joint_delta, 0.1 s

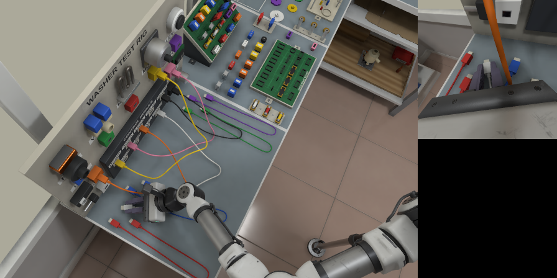R joints -75 78 116 85 -13 -52 81, 802 413 16, 57 59 -57, 72 -69 0, 16. Torso joints 683. Camera 544 465 1095, 21 -34 -92, -72 -69 9

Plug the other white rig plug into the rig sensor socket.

R497501500507501496499484
